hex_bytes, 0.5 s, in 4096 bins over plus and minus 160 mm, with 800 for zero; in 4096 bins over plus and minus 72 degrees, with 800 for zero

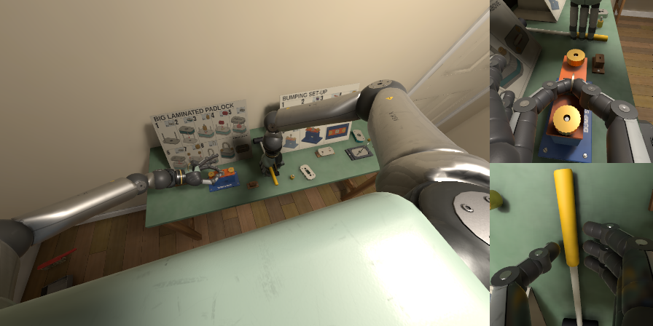R 135 718 398, 12 99 0, -97 12 -22, 26, tips 0 -23 144, 23 22 146, 0 21 146, -23 22 147. L -116 645 342, 87 37 32, 33 4 -94, 0, tips 0 8 144, 23 -78 145, 0 -5 145, -23 -77 145. Base. Head -16 58. Camera 1599, 0 85 52, 100 0 0

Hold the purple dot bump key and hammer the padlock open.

8067E283B75979A7DCC8E8007ED80F80080180D80080E8018007F07FC802802804800800800FFF800800800800800800800800800800800800800800800800800
